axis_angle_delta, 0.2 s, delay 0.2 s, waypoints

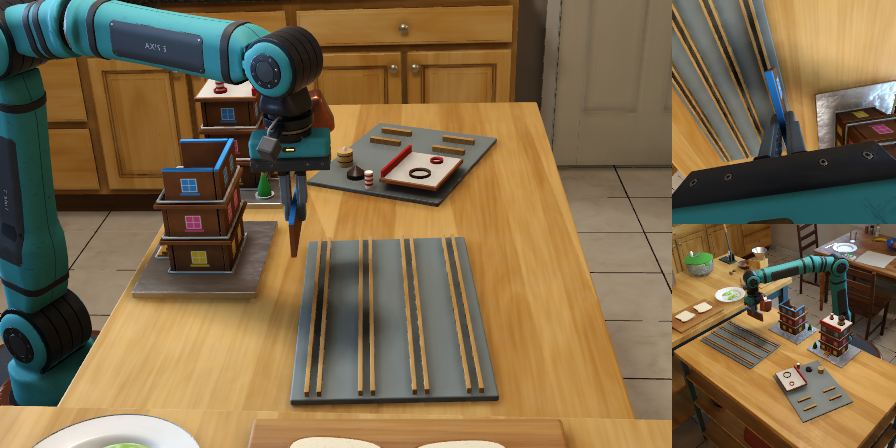R 668 -136 1025, 0 0 -100, -96 -28 0, 8. Base. Camera 1120 -1228 1597, -30 84 -45, 95 31 -5

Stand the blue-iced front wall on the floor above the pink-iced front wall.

position: -10.4 3.8 8.7; rotation: -0.23 0.20 0.95 0.4; gripper: 0.9
base: 0.0 0.0 0.0
